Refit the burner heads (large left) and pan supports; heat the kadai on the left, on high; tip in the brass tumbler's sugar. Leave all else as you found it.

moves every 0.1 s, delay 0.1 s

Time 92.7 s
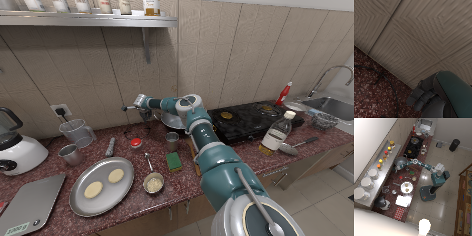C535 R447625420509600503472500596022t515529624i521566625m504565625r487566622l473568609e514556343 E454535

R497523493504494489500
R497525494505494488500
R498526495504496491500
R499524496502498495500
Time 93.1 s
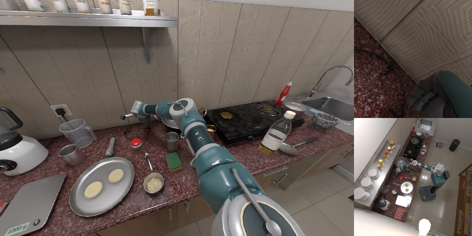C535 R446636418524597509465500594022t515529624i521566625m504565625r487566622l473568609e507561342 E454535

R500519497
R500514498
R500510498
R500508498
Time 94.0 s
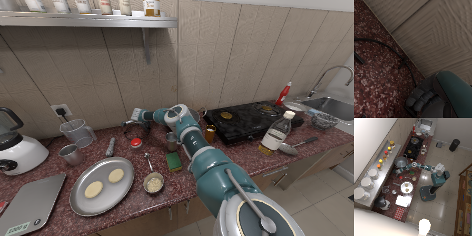C535 R446643419525596510464499593021t515528624i521565625m504565625r487566622l473568609e504565341 E454535

R501495498i500501501
hold
hold
R501498497i500499499
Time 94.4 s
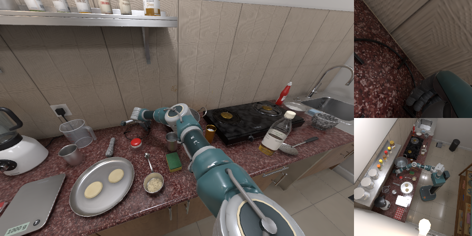C535 R446642418525596510464500593022t515529624i521566626m504565625r487566622l473568609e505564341 E454535

hold
Rt500505500i500494500m500495500r500495500l500495500
Ri500496500
Rt500505500i500495500m500495500r500495500l500495500
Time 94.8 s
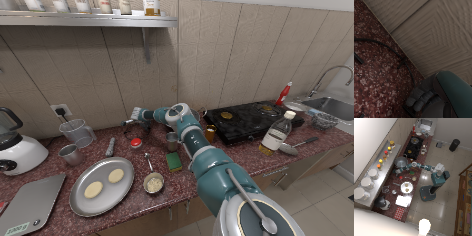C535 R446642418525596510464500593017t515531625i521562626m504563625r487563622l473565609e505564341 E454535

Rt500505500i500494500m500495500r500495500l500495500
Rt500505500m500495500r500495500l500495500
Rt500505500i500494500m500495500r500494500l500494500
Rt500505500i500495500m500495500r500494500l500494500
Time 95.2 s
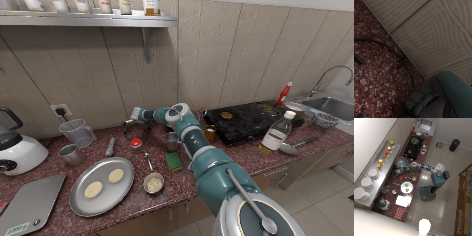C535 R446642418525596510464500593004t515537625i521556626m504557625r487557622l472559609e505564341 E454535

Rt500505500i500499500m500495500r500495500l500495500
Rt501505498i499496498m501499499r501495500l500495500
Rt501512495i499492496m501498498
Rt502519492i499488495m501496497
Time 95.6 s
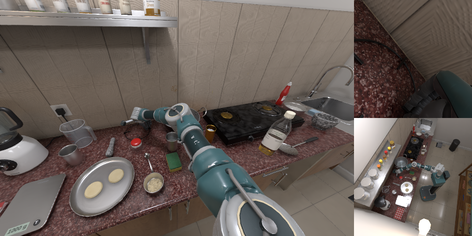C535 R446641418525596510464500593001t515539625i521555626m504554626r487551622l472553610e505564341 E454535

Rt502519492
Rt502519492i499488495m500495497r500498499
hold
Rm500495498
Rr500499500
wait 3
R501498498
R501498499
hold
hold
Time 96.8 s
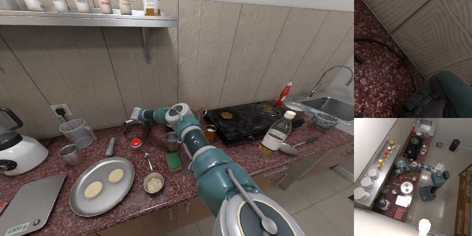C535 R446641418525596510464500593000t515540624i521554626m504554625r488549622l472551610e505564341 E454535

hold
R501495497
R501491497
R501482498
R500475498
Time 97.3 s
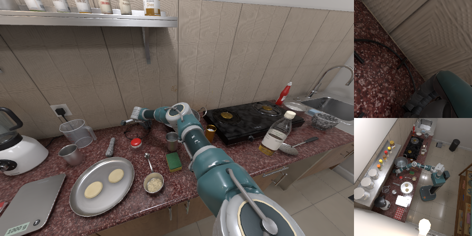C535 R447640418525596510464500593000t515540624i521554626m504554625r488548622l472551610e506563341 E454535

R500473498e502486501
R500477497t501518493i499487495e501489501
R501486498e500495500
Re498500500
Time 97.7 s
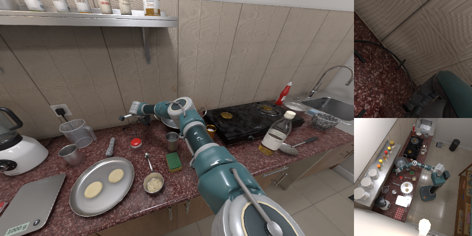C535 R446631418526596510464500593000t515541624i521555626m504554625r488548621l472551610e508558342 E454535

hold
hold
hold
hold
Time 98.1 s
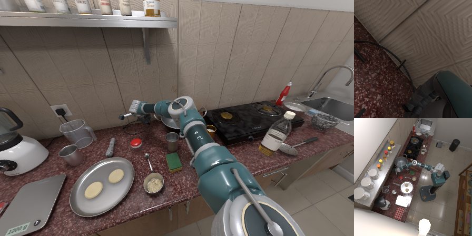C535 R446631418526596510464500593000t515541624i520555626m504554625r488548621l472551610e508558342 E454535

R501484494500501500500
R501468489500502500500
R501453486501503501500
R501450484500504500500t500517493
R501447484500504500500
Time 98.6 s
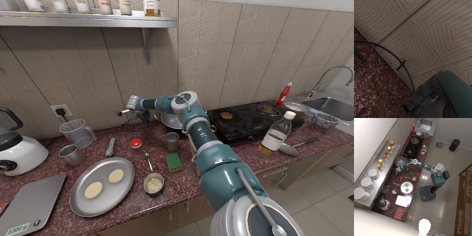C535 R447618415525596510467499594000t515541624i520555626m504554625r488548621l472551610e513549342 E454535

R501447484500504500500
R506447484500505500500
R512450484500506500500
R526459486500509500500
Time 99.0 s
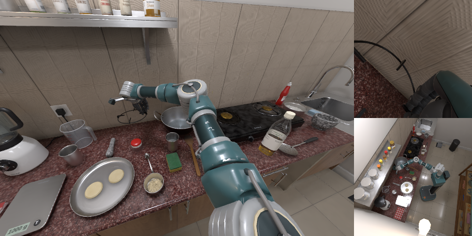C535 R447600410526596509472499596000t515541624i520555626m504554625r488548621l472551610e516541342 E454535

R539470489501513500500
R550484493501516500500e533490498
R555494495501516500500
R557499496500516499500
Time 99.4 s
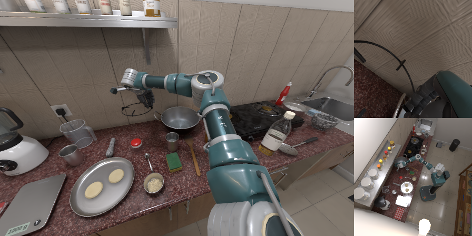C535 R464586406527596505491497600000t515541624i520555626m504554625r488548621l472551610e531534341 E454535

R557499496500515499500
R556500496501515500500
R556500497501515500500
R556500497501515500500
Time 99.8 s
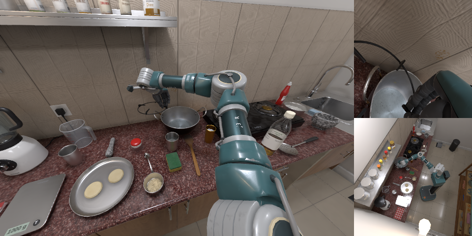C535 R484586404529596501509496599000t515541624i520555626m504554625r488548621l472551610e543535340 E454535

R556500497501515500500
R556500497501515500500
R556500498501515499500
R556500500501515499500
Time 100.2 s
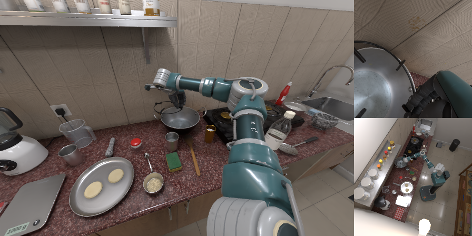C535 R506586404528596497530494595000t515541624i520555626m504554625r488548621l472551610e557539337 E454535

R556500501501516500500
R557500503501516500500
R557500504501515500500
R556501505501515500500t499517493m500494497r500501500
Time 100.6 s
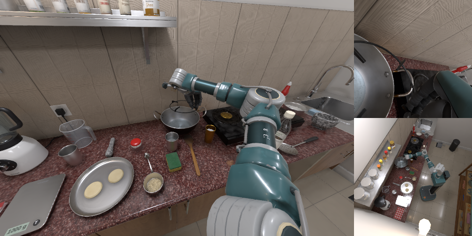C535 R528587404528596492550493586000t515541624i520555626m504554625r488548621l472551610e568545333 E454535

R556501505502515500500
R555501507502515499500
R556501508502515499500
R556502509501515499500
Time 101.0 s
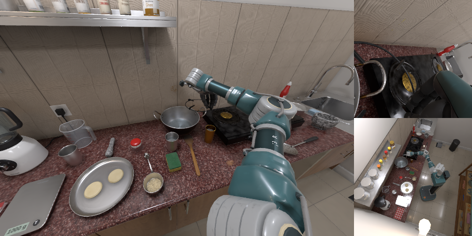C535 R553587407526596488568491572000t514541624i520555626m503554625r488549621l472551610e576552328 E454535

R556502509502516500500
R555502509502516500500
R555504509502515500500
R552513509501514499500
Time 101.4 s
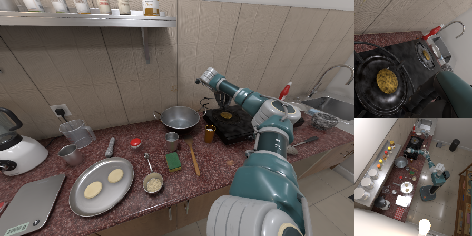C535 R573588411523596485581490558000t514541624i520555626m503554625r488549621l472551610e578553327 E454535

R548523508502513499500
R538534507502510499500
R527541506502506500500
R517537503501503500500
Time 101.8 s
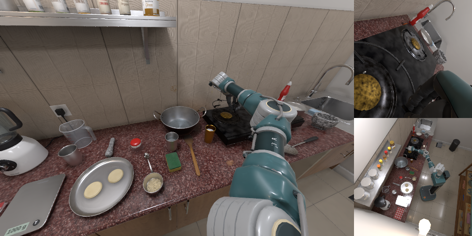C535 R592597414521596482590488542000t514541624i520555626m503554625r488549621l472551610e576554328 E454535

R510526501
R504512499
R501503498501500500500
hold
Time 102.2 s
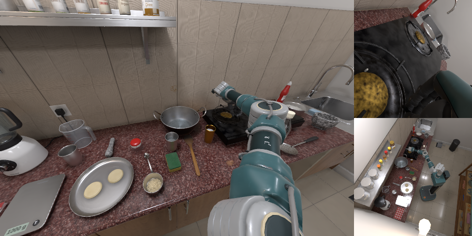C535 R597609416521596482591488540000t514541624i520555626m503554625r488549621l472551610e574555330 E454535

hold
hold
hold
R498499497
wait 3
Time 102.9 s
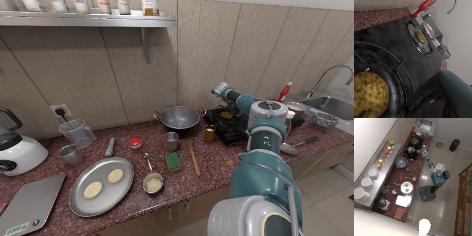C535 R597609416521596482591488540000t514541624i520555626m503554625r488549621l472551610e574555330 E454535

R501505498501501500500
R501512498501502499500t500516493r500501501
R500516498
R499514498
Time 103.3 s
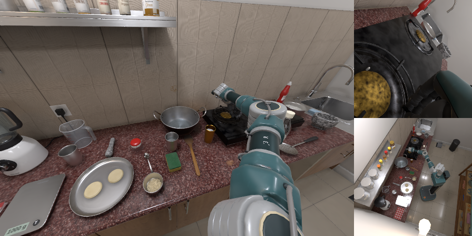C535 R598613416521596482591487538000t514540624i520555626m503554625r488549621l472551610e572555331 E454535

R500510497
R500507497t500513495i500491496m501495497
R500504497t500504499i500497499m500498499
Rt500499500i500501500m500501500l500501500
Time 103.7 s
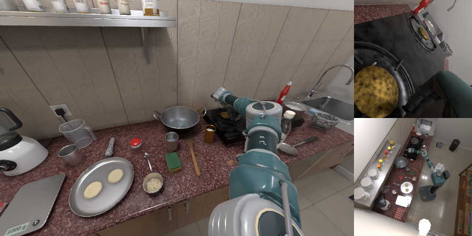C535 R598617416521596482591487538000t514540624i520554626m504554625r488549622l472551610e572556331 E454535

Rt500499500i500502500m500502500r500502500l500502500
Rt500499500i500502500m500502500r500503500l500503500
R500499498t500498500i500502500m500502500r500504500l500503500
Rt500495500i500506500m500506500r500508500l500505500
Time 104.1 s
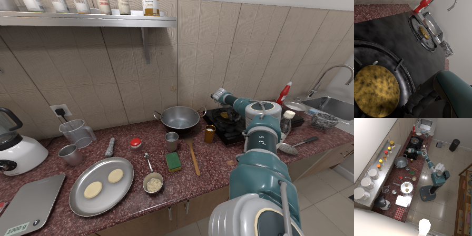C535 R598618416521596483591487538003t514538624i521556626m504556625r488550621l472553609e572556331 E454535

Rt500491500i500509500m500509500r500513500l500512500
Rl500509500
Rt501495500i500504500r500508500l500507500
Rr500503500l500505500
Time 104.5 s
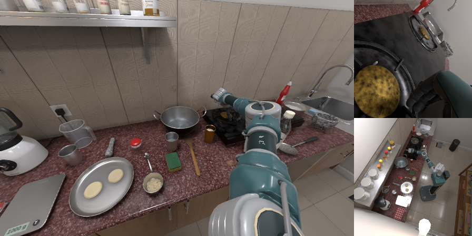C535 R598618416521596483591487538019t514530624i521565626m503564625r488563621l472563610e572556331 E454535

hold
hold
hold
R500489497
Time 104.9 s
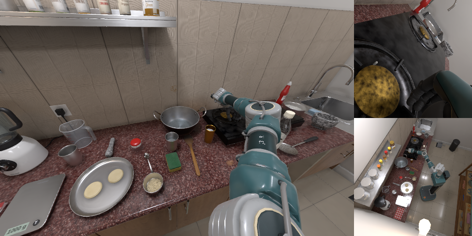C535 R598618416521596483591487538022t515528624i521566626m503565625r488566621l472568610e572556331 E454535

R500480497
R500472497
R500471497
R500475497
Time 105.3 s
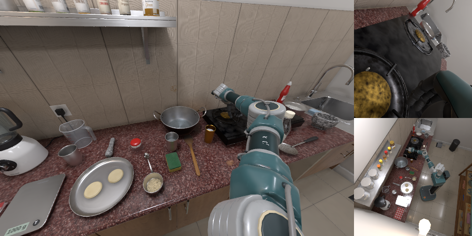C535 R598608416521596483592487538022t515528624i521566626m503565625r488566621l472568610e573555330 E454535

R500482497
R500490497
hold
hold
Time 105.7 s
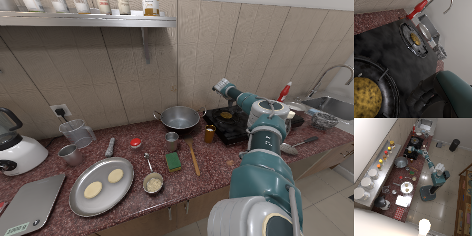C535 R598604416521596483592487538022t515528624i521566626m503565625r488566621l472568610e574554330 E454535

hold
R496485495500498500500t500495500i500505500m501505500r500505500l500505500
R490470491501496500500t500491500i500509500m501509500r500509500l500509500
R480458486502493501500m500508500
R473457482502491501500
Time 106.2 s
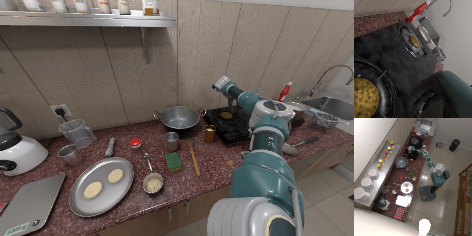C535 R596598415521596483591487540031t515524624i521570626m504570625r488570621l472573610e576554328 E454535

R463463479502487501500
R455473478503483501500
R449483477503481502500
R446488477503482502500
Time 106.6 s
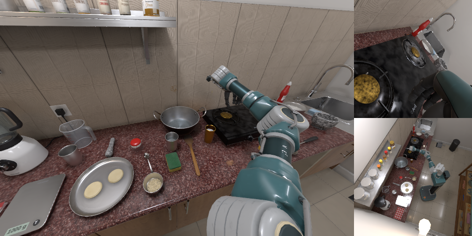C535 R582584409522597491583486555040t515520624i521575626m504575625r488575621l472577610e583558323 E454535

R444492476503482502500
R444493476503482502500
R444493476503481503500
R445492477503482503500
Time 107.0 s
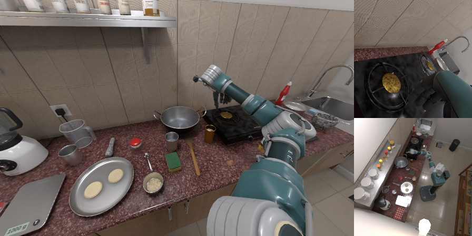C535 R560581400521598501567485573040t515520624i521575626m504575625r488575621l472577610e586560320 E454535

R445493476503482502500
R445493476503482502500
R445493475503482502500
R446493474503482503500
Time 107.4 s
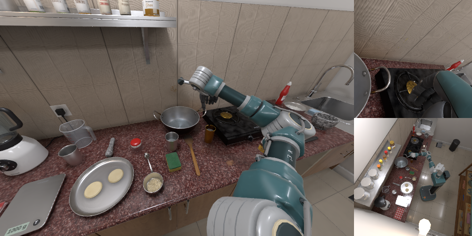C535 R539578392517598510547483587040t515520624i521575626m504575625r488575621l472577610e585559321 E454535

R447494474503482502500
R447493474503482502500
R447494473503483502500
R447494472503484502500e485486510
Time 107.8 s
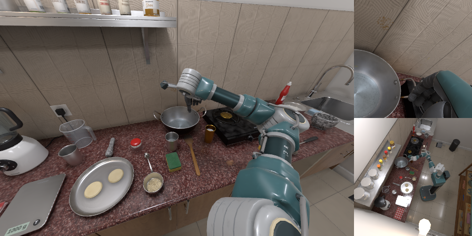C535 R517576383511598518525480595040t515520624i521575626m504575625r488575621l472577610e582556325 E454535

R448494472503485502500e483483511
R448494472502486502500e481480512
R449495472502487502500
R449495471502486502500
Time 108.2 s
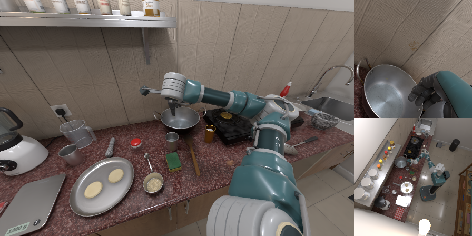C535 R496574373504597523505477597040t515520624i521575626m504575625r488575621l472577610e574549330 E454535

R449495471502486502500
R449495470503486502500
R450495470503487502500e468481510
R450496470503487502500e466480508
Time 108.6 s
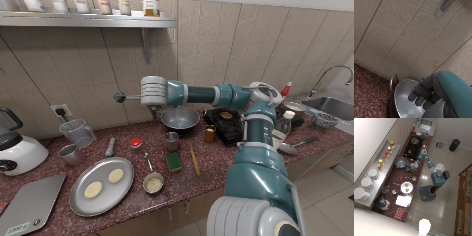C535 R475572363497596527487473596040t515520624i521575626m504575625r488575621l472577610e562541335 E454535

R450496470502487502500
R450496469502486501500
R450496470502486501500
R450495470503486502500
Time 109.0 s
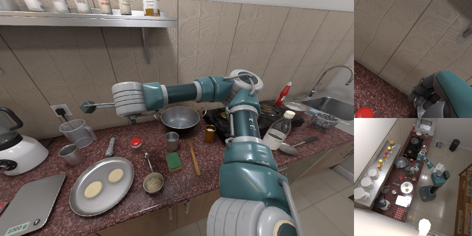C535 R454571351490595529470470591040t515520624i521575626m504575625r488575621l472577610e547533339 E454535

R451496470503487502500
R451496470503487502500e461488499
R450496470502487502500
R450495470502486502500
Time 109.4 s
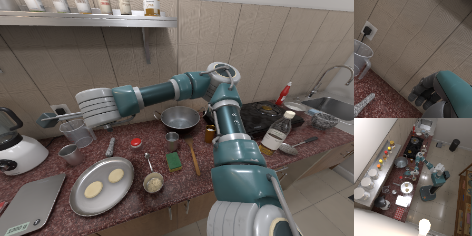C535 R434569340483594530455466582040t515520624i521575626m504575625r488575621l472577610e530528339 E454535

R450496470503486502500
R451496470503487502500
R453496471503487502500
R456496473502488502500
